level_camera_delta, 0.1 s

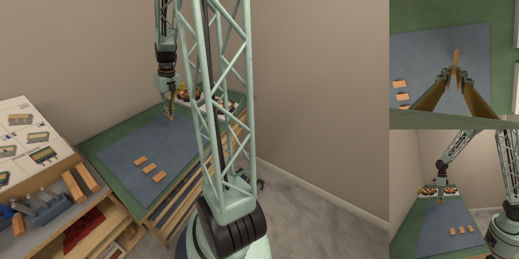R -161 465 698, -7 100 0, 77 5 63, 15. Base. Head -52 41. Camera 601, 0 66 75, 100 0 0

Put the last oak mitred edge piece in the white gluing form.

R550501520500518497495
